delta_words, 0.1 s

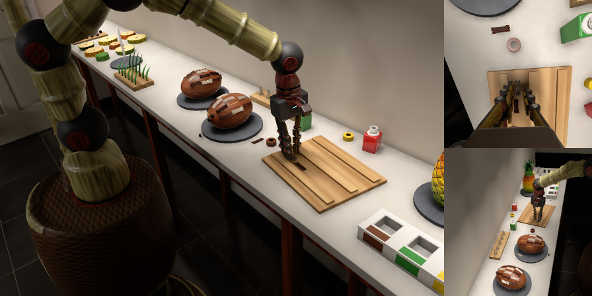R 137 617 889, 4 100 2, 90 -5 42, 19. Base. Camera 1510, -6 55 83, 99 11 0

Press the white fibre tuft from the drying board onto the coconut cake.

R left 1 down 6 away 1 tipright 1 B500500500
